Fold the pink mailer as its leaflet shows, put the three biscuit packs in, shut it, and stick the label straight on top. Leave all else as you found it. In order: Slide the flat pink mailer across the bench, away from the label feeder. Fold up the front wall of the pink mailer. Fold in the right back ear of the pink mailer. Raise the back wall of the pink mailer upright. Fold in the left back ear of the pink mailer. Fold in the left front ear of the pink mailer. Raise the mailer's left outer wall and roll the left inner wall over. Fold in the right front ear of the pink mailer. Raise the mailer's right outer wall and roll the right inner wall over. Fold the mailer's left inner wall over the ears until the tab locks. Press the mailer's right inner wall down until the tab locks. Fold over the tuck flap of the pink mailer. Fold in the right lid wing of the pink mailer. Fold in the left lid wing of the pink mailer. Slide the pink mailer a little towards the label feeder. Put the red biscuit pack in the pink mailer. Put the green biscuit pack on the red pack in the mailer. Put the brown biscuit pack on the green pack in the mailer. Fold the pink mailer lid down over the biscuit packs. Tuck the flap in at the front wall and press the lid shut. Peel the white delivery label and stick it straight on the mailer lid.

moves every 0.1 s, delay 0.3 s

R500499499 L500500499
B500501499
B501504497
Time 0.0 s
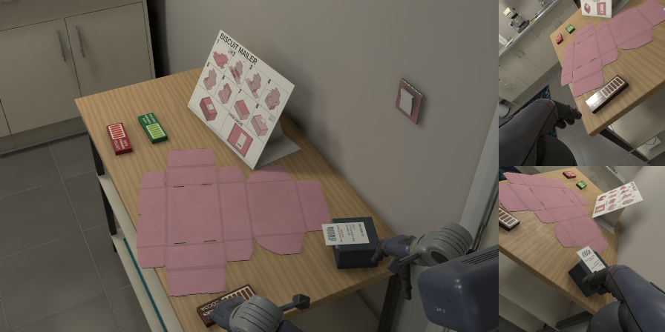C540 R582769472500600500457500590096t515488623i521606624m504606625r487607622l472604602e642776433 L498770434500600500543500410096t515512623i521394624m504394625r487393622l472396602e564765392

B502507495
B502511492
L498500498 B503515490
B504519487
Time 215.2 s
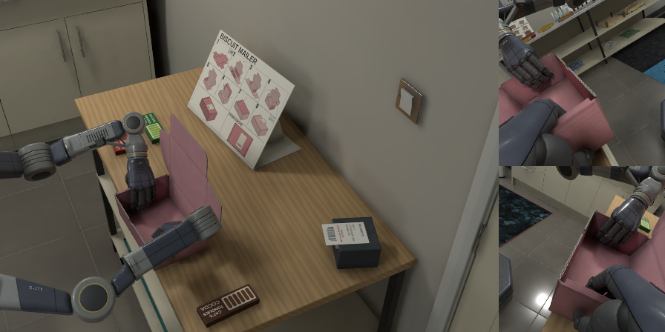C540 R448806519479597489453500588004t516545621i520563625m504565623r488567621l473583610e418768455 L417811573485597483463511592002t518461623i519442625m503444624r487446620l472446609e348784589

R500520499501500501500i499482494r500497499
R500523500501500501500
R500522500
R500523500
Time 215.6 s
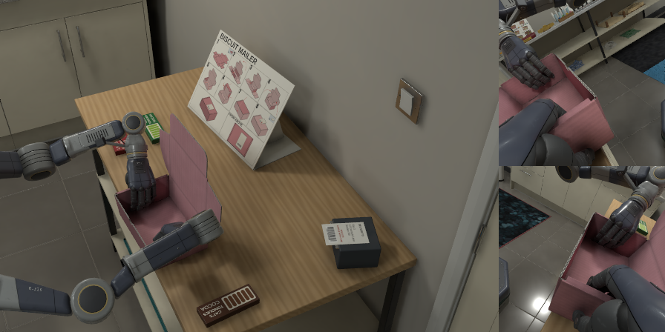C540 R448807519478597492453496588003t517546621i521564625m504565623r488566621l473583610e418768454 L417811573485597482463511592002t518461623i519442625m503444624r487446620l472446609e348784589

hold
hold
hold
R500521499t501522488i499484494m500497499r500498500
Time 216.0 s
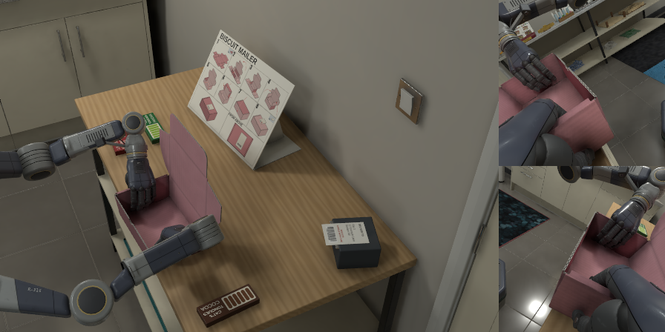C540 R449809519478597495451493587003t518546621i522564625m504565623r488566621l473584609e418769454 L417811573485597482463511592002t518461623i519442625m503444624r487446620l472446609e349783589

Rt500516492i499487496m500499500r500499500
R499521499t500512495i499490497
R500521499t499509497i499492498m500501501
Rt499508497i499493498
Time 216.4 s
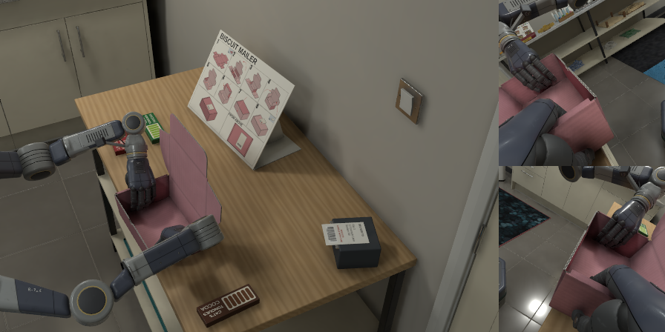C540 R449810519479598495451493587003t518546621i522564625m504565623r488566621l472584609e418770454 L417811573485597482463511592002t518461623i519442625m503444624r487446620l472446609e349783589

R500519498t499507497i499495498m500502500l500501500
Rt499506498i499496499
Rt499505498m500501500r500500501
hold
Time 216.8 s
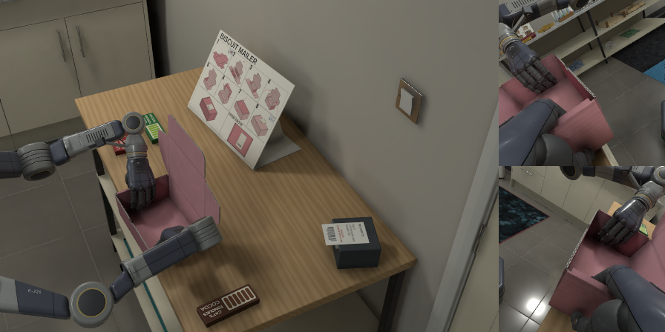C540 R449811520480598496451493587006t518544622i521563625m504566624r488565621l472583610e417771453 L417811573485597482463511592002t518461623i519442625m503444624r487446620l472446609e349783589

Rt499505498i500497499l501501500
Rm500501500r500499500
hold
Rt499503499i500498500
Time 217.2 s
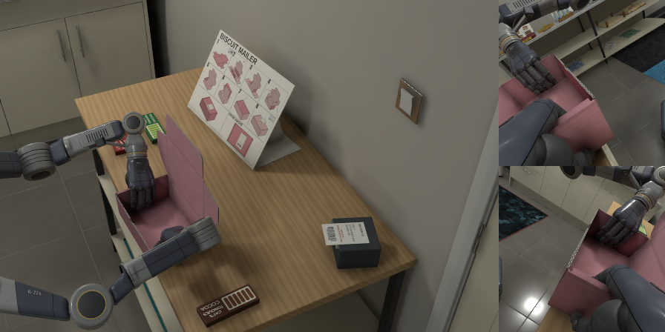C540 R449811520481598497451493587007t518543622i521563625m504567624r488565621l471584610e417771453 L417811573485597482463511592002t518461623i519442625m503444624r487446620l472446609e349783589

R500514496494501505500t500501500i500499500m500499500
R501511496493502505500t500499500i500501500m500500501r500501500l500501500
R500507496492502504500t500498500i500502500m500502500r500503500l501499501
R500501497492502503500t500496500i500503500m500504500r500504500l500504500
R500489499494502502500t500495500i500504500m500505500r500505500l501502500
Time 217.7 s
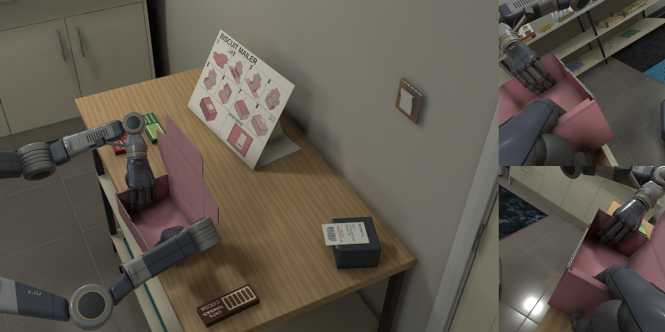C540 R449811520482598497451494587008t517542622i521563625m504568624r488565622l472585610e417771452 L417811573485597482463511592002t518461623i519442625m503444624r487446620l472446609e349783589

R499474500498503500500t499482502i500512500m500511501r500510500l500509497
R500457499503507494500t498481502i500511500m500508501r500508500l500510496
R502448497505511489500t498485501i500505500m500503500l500506498e502488470
R506447493505517494500t499492500m500498500l501499500e501484471
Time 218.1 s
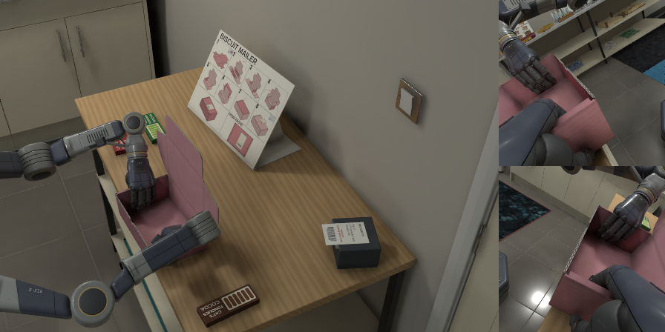C540 R449809519482598490453500588016t517538622i521568625m504572624r488569622l472588610e418769453 L417812573484597482463511592002t518461623i519442625m503444624r487446620l472446609e348784589

R509452490504522503500i500499500l501496502e501484480
R512459489503525511500t500498500l500495502e501486488
R512464488502525516500l500495502e501486492
R513467487502525519500t500499500l500495501e500487493
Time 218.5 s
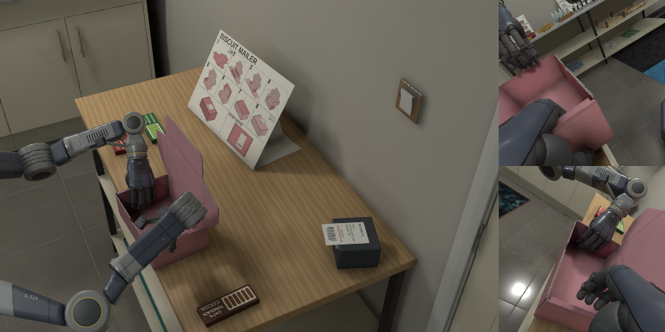C540 R451788518491600499468499595043t515519624i521577625m504578625r488577622l472595607e419764442 L417811573485597482463511592002t518461623i519442625m503444624r487446620l472446609e348784589

R512467487502525519500l500494500e500486492
R512467487502525519500l500494500
R512468489502525519500l500494500
R515468497504524519500l500495500
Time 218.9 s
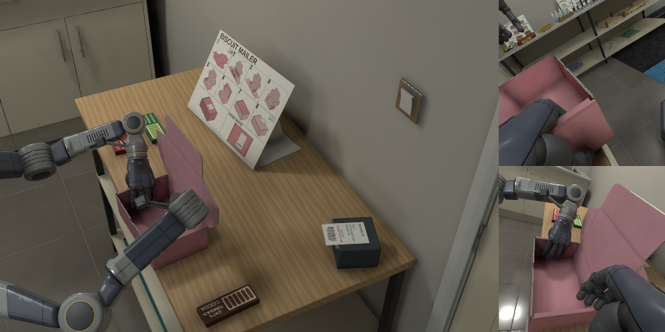C540 R455770513471595509507493599044t515517624i521576625m504577625r488577622l472588609e419758437 L417811573484597482463511592002t518461623i519442625m503444624r487446620l472446609e348784589

R518469507507524518500l500497500
R520470519510524516500
R522471529512524515500
R522472535514524515500
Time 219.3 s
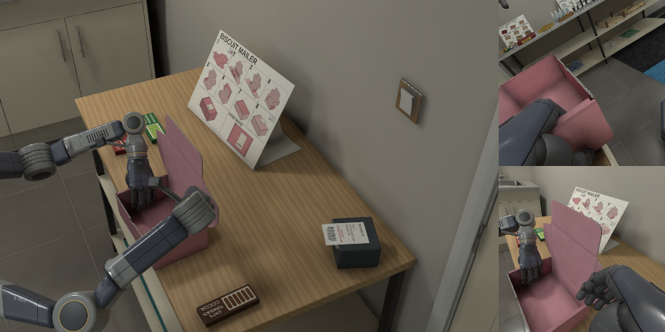C540 R461755509452583528545496589045t515517624i521576625m504577625r488577622l472580609e419752435 L417811573484597482463511592002t518461623i519442625m503444624r487446620l472446609e348784589

R519477538514523513500e501503507
R506492543510518510500
R493507546507511507500
R488514538504505503500
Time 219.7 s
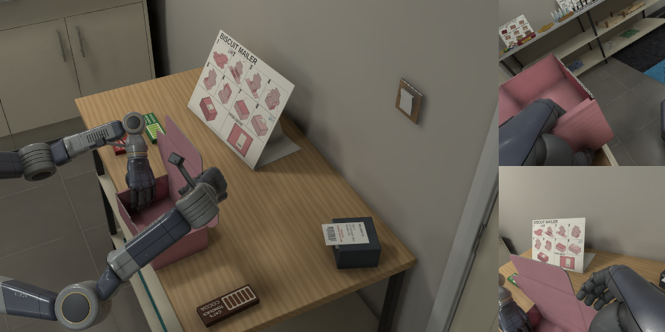C540 R470741521450563559575498566045t515517624i521576625m504577625r488577622l472579609e419750439 L417811573484597482463511592002t518461623i519442625m503444624r487446620l472446609e348784589

R489514525
R493509512
hold
hold
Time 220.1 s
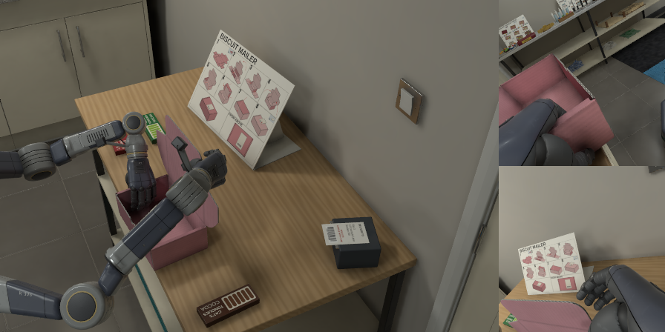C540 R469740540456550575586500551045t515517624i521576625m504577625r488577622l472579609e420756442 L417811573484597482463511592002t518461623i519442625m503444624r487446620l472446609e348784589

hold
Rt500503500i500496500m500496500r500496500l500496500
Rt500504500r500495500l500495500
R500500501t500504500i500496500m500495500r500495500l500495500
Rt500504500i500496500m500496500r500495500l500495500
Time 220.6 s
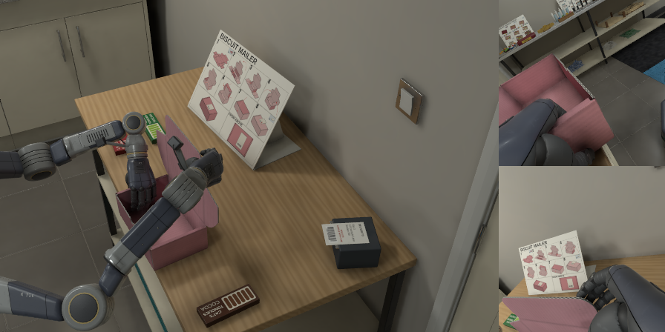C540 R468742542456550575586500551045t515517624i521576625m504577625r488577622l472579609e420758443 L417811573484597482463511592002t518461623i519442625m503444624r487446620l472446609e348784589

Rt500503500i500496500m500496500r500495500l500495500
Rt500503500i500496500m500496500r500495500l500495500
Rt500503500i500496500m500496500r500495500l500495500
Rt499504500i500496500m500496500r500495500l500495500
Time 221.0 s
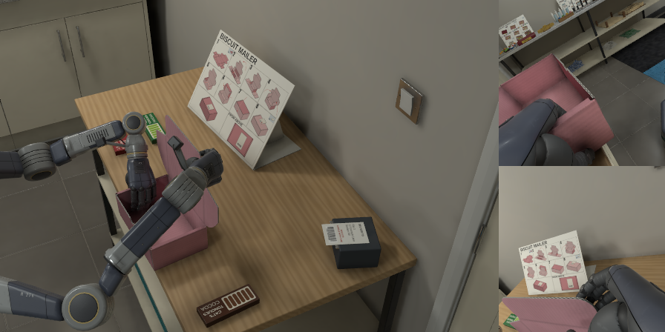C540 R468742542456550575586500551035t515521624i521571625m504571625r488571622l472573609e420757443 L417811573485597482463511592002t518461623i519442625m503444624r487446620l472446609e348784589

Rt499504500i500496500m500496500r500495500l500495500
Rt500504500i500496500m500495500r500495500l500494500
Rt500504500i500496500m500495500r500494500l501494500
Rt500504500i500496500m500495500r500494500l501494500
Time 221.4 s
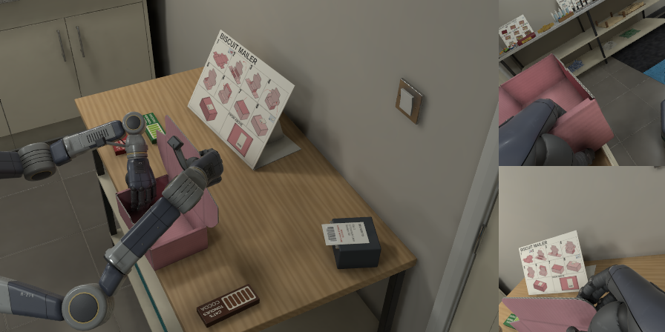C540 R468742542456550575586500551026t515525624i521566625m504566625r488565622l472566609e420757443 L417811573485597482463511592002t518461623i519442625m503444624r487446620l472446609e348784589

Rt500504500i500496500m500495500r500494500l500494500
Rt500504500i500496500m500495500r500494500l500495500
Rt500504500i500496500m500495500r500495499l500496500
Rt500504500i500495500m500495500
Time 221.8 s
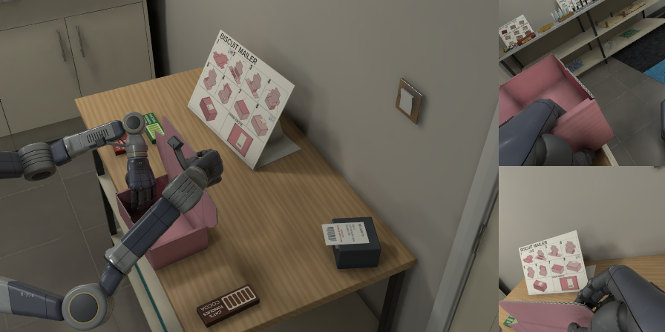C540 R468742542456550575586500551015t515530624i521561625m504560625r488558622l473559609e420757443 L417811573485597482463511592002t518461623i519442625m503444624r487446620l472446609e348784589

Rt500505500i500495500m500495500
Rt500505500i500495500
Rt500505498i500498499m500499499l500497500
Rt501515494i499494497m500496497r500498499
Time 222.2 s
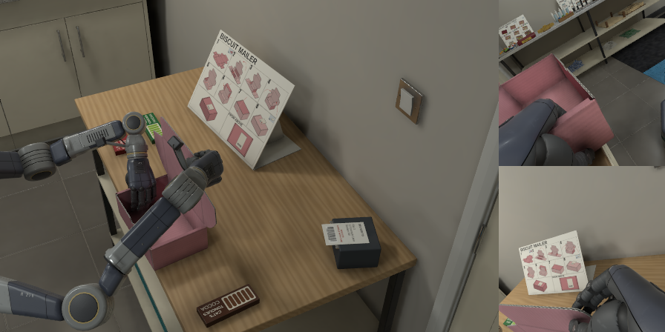C540 R468742542456550575586500551004t515535624i521556625m504553625r488552622l472553609e420757443 L417811573485597482463511592002t518461623i519442625m503444624r487446620l472446609e348784589

Rt503524489i499490494m500493496r500496498
Rt503525489i499488495m500492496r501496498
Rt503525489i499488495r501496498
Rm501492496
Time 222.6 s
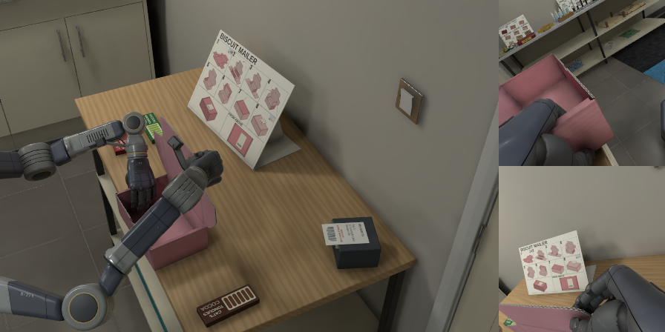C540 R468742543456550575586500551000t515538624i521552625m504552625r487552622l472551610e420757443 L417811573485597482463511592002t518461623i519442625m503444624r487446620l472446609e348784589

Rt503524489
hold
R500501500500501500500
R500501500502501496500
R499501500505500491500e498511492
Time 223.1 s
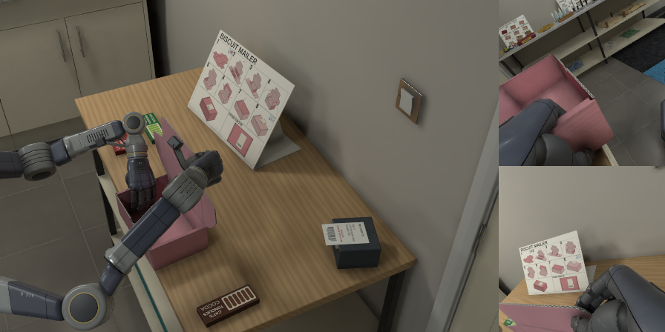C540 R468742543456550575586499551000t515539623i519552625m504552625r488552621l472550609e420758443 L417812573485597482463511592002t518461623i519442625m503444624r487446620l472446609e348784589

R498501500508500487500
R498502500509500484500i500486494m500492496
R499502501510500482500
R500503502510500482500t502523490i501485493r500499500
